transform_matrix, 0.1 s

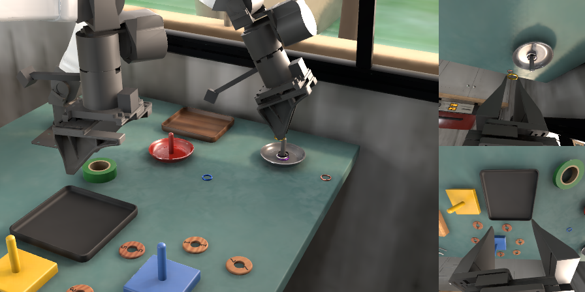R 276 -6 128, 4 -5 -100, -5 100 -5, 75. L 526 270 82, 50 -2 -87, 5 100 0, 20. Camera 699 -675 563, -26 84 -48, 95 30 2
right matrix: -0.998 -0.050 0.040 0.276 -0.052 0.998 -0.047 -0.006 -0.037 -0.049 -0.998 0.128; gripper: 0.075
left matrix: -0.866 0.045 0.499 0.526 0.039 0.999 -0.022 0.270 -0.499 0.000 -0.867 0.082; gripper: 0.020

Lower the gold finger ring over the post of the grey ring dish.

right matrix: -0.998 -0.051 0.040 0.276 -0.052 0.998 -0.046 -0.006 -0.038 -0.048 -0.998 0.128
left matrix: -0.866 -0.007 0.500 0.527 -0.005 1.000 0.007 0.299 -0.500 0.004 -0.866 0.080; gripper: 0.017
